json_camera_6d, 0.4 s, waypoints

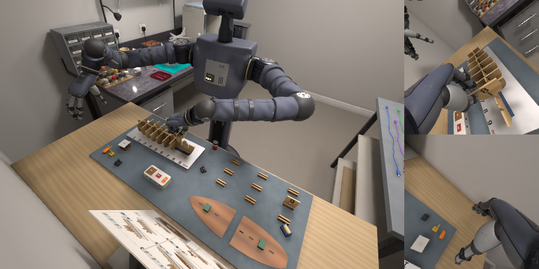R -429 -98 717, -6 74 67, -45 58 -67, 96, tips 15 -12 123, 21 106 124, 4 106 125, -13 107 122, -28 104 102. L -99 -4 767, -16 68 71, 83 48 -27, 0, tips 15 -40 123, 23 -54 125, 6 -54 125, -10 -42 56, -22 -42 51. Base. Camera 671, 6 -74 -67
{"right": {"position": [-0.429, -0.098, 0.717], "rotation": [0.889, 0.345, -0.301, -0.454, 0.583, -0.674], "gripper": 0.096, "thumb": [0.015, -0.012, 0.123], "index": [0.021, 0.106, 0.124], "middle": [0.004, 0.106, 0.125], "ring": [-0.013, 0.107, 0.122], "little": [-0.028, 0.104, 0.102]}, "left": {"position": [-0.099, -0.004, 0.767], "rotation": [0.528, -0.549, 0.648, 0.834, 0.481, -0.271], "gripper": 0.000, "thumb": [0.015, -0.040, 0.123], "index": [0.023, -0.054, 0.125], "middle": [0.006, -0.054, 0.125], "ring": [-0.010, -0.042, 0.056], "little": [-0.022, -0.042, 0.051]}, "base": [0.000, 0.000, 0.000]}

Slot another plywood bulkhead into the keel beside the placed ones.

{"right": {"position": [-0.429, -0.098, 0.717], "rotation": [0.889, 0.345, -0.301, -0.454, 0.583, -0.674], "gripper": 0.096, "thumb": [0.015, -0.012, 0.123], "index": [0.021, 0.106, 0.124], "middle": [0.004, 0.106, 0.125], "ring": [-0.013, 0.107, 0.122], "little": [-0.028, 0.104, 0.102]}, "left": {"position": [-0.101, 0.006, 0.777], "rotation": [0.517, -0.548, 0.657, 0.842, 0.463, -0.276], "gripper": 0.000, "thumb": [0.016, -0.052, 0.119], "index": [0.022, -0.047, 0.122], "middle": [0.005, -0.048, 0.122], "ring": [-0.010, -0.042, 0.057], "little": [-0.022, -0.042, 0.051]}, "base": [0.000, 0.000, 0.000]}
